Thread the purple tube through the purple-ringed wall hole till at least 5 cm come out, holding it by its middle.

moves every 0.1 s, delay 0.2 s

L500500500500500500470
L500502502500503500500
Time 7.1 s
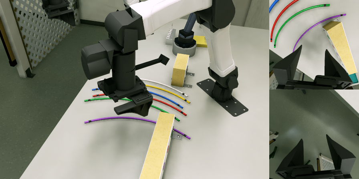C540 R430626512502600500548499412075 L502628382502600502548501412075

L501505504500508500500
L501510508500514500500
L501514512500521500500
L500516515500526500500
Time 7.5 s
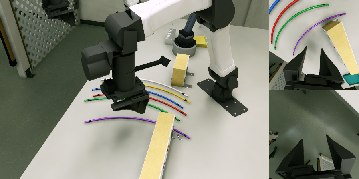C540 R430626512502600500548499412075 L502630384502600502540501408045

L500518515500529500500
L500518515500528501500
L501516513500526501500
L501512510500520500500
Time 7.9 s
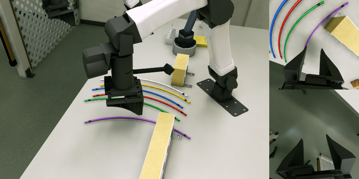C540 R430626512502600500548499412075 L502638390503600502504502400045

L500509507500515500500
L500505504499509500500
hold
hold
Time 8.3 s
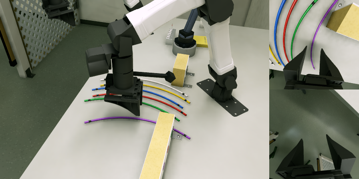C540 R430626512502600500548499412075 L503642393504600501482502402045

hold
L500509501500501501481
L500519501
L500524501501501501500
L499524501
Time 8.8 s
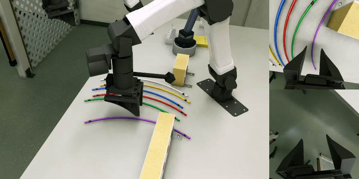C540 R430626512502600500548499412075 L503644393504600501481502402028

L499522503501501501500
L501518502
L501511501
hold
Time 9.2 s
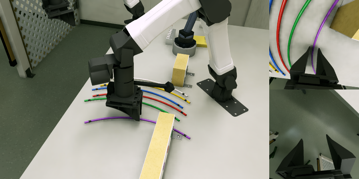C540 R430626512502600500548499412075 L502652394502600502481502402026

hold
L500505501501500499474
hold
L499505501501501500500
hold
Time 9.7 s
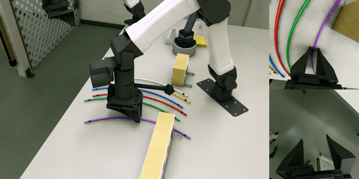C540 R430626512502600500548499412075 L503653394503600503482504402006

hold
hold
R502501494498496500500 L496495498500499500500
R505501487496492501500 L493483497500497500500
R509502479494487502500 L488468495500493501500
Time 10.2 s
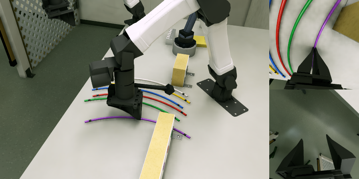C540 R430626511502600499550499413075 L503652394503600503482504402005

R512502471492482502500 L484459493501488501500
R513502466490479503500 L479465491502477502500
R512502464489479503500 L475478490503468502500
R513502465489478503500 L473487489504463503500
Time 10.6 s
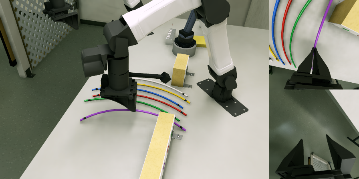C540 R434628501501600490567492426075 L496638391499600504499504400005

R513502465489478503500 L472489489504462504500
R515503464489478503500 L475491489503461504500
R515503463489478503500 L478495490501461504500
R515502464489478503500 L482499491500461504500
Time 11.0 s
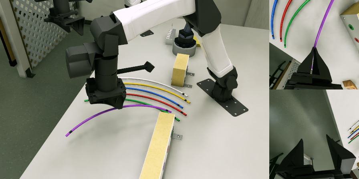C540 R440629487503597476586486451075 L486633387491599506548509413005

R515501464488478503500 L484501491499461504500
R515502465488477503500 L484502490498461505500
R515502464489477503500 L485501490497461505500
R515503464490478503500 L486499490497461505500
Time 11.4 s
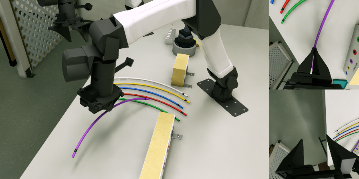C540 R445630473508593463597484481075 L479634384485599499585512449005

R514505464490478502500 L486498490498461505500
R514505464489478502500 L486498490498461505500
R514505464489478503500 L486499490498461505500
R515504463489478503500 L487500488497460504500
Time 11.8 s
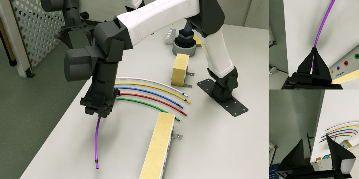C540 R451632459517587455598487512075 L473635381483598488599517498005

R515503463489478503500 L487501490497462504500
R514503464490478502500 L486505491498465504500
R513503468491480502500 L488512490499471504500
R511504474492484502500 L491520490499481502500
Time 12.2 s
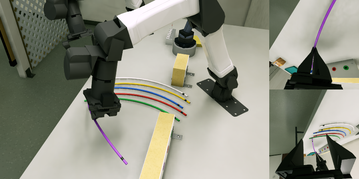C540 R457633446528581449591494541075 L468635376487596477585523547005

R509503482495488501500 L495524490499491501500
R505502489497493500500 L497524492500497500500
L498520496
R502502499 L499513497
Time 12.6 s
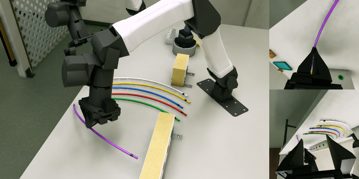C540 R460633438535578448583500556075 L466642373489596474575525561005

hold
hold
hold
L503502497501500501500
L506501496501500502500
